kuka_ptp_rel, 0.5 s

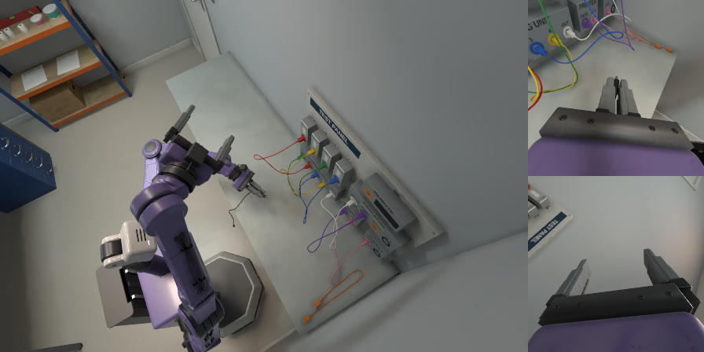R joints 157 1 104 32 89 82 -148, 406 61 784, 71 69 -16, -43 60 68, 94. L joints 101 77 86 127 103 41 -31, 483 127 188, 41 -76 -50, -88 -47 0, 10. Torso joints 689. Base. Camera 388 -331 1235, 12 44 -89, 87 -48 -12

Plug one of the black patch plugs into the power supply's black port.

R: PTP_REL {A1 0.03, A2 -0.04, A3 0.01, A4 -0.14, A5 0.01, A6 0.05, A7 -0.09}
L: PTP_REL {A1 0.01, A2 -0.18, A3 -0.03, A4 -0.05, A5 -0.13, A6 -0.08, A7 0.20}
L: GRIP(0.0)
SET_base({forward 0.0, left 0.0, turn_left -7.24})
